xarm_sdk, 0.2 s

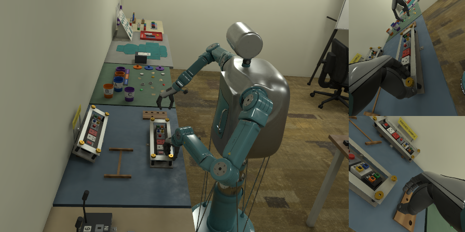R 379 -361 121, 0 0 -100, 100 0 0, 38, tips 15 20 124, 24 73 126, 7 73 126. L 364 62 70, 0 0 -100, -48 88 0, 38, tips 15 -20 124, 20 -73 125, 4 -72 125. Base. Camera 526 1341 1023, -11 -87 -49, -99 7 9
right.set_servo_cartesian([378.9, -361.0, 121.5, 179.9, -0.1, 90.0])
right.set_gripper_position(336)
right.move_thumb(15.1, 20.2, 124.3)
right.move_index(23.9, 73.0, 125.8)
right.move_middle(6.8, 73.3, 125.7)
left.set_servo_cartesian([363.7, 62.2, 69.9, 180.0, 0.1, -151.4])
left.set_gripper_position(332)
left.move_thumb(14.9, -20.2, 124.3)
left.move_index(20.4, -73.0, 125.5)
left.move_middle(4.1, -72.4, 125.2)
base.move(0.0, 0.0, 0.0)

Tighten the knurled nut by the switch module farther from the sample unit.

right.set_servo_cartesian([379.0, -361.1, 121.5, 180.0, -0.1, 90.1])
right.set_gripper_position(339)
right.move_thumb(15.3, 20.3, 124.3)
right.move_index(24.0, 73.4, 125.8)
right.move_middle(6.8, 73.2, 125.8)
left.set_servo_cartesian([364.5, 61.9, 69.9, 180.0, 0.1, -135.9])
left.set_gripper_position(333)
left.move_thumb(15.3, -19.8, 124.3)
left.move_index(20.5, -73.5, 125.4)
left.move_middle(4.1, -72.5, 125.1)
base.move(0.0, 0.1, 0.0)
